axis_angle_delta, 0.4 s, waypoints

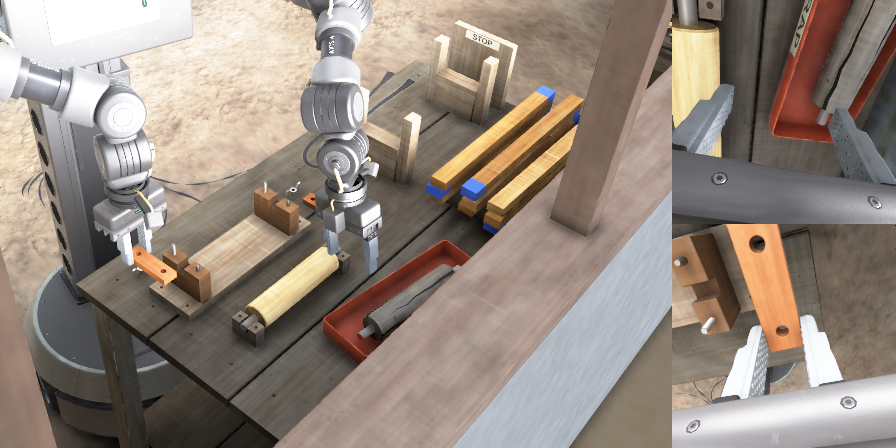R 517 -134 139, 0 0 -100, 29 -96 0, 28. L 695 186 118, 20 3 -98, 96 22 20, 80. Base. Camera 1535 -482 1164, -59 44 -67, 56 83 6

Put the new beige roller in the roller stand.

right position: 0.0 0.0 0.0; gripper: 0.0
left position: -5.9 -8.2 1.0; rotation: -0.17 0.93 0.33 11.6
base: 0.0 0.0 0.0
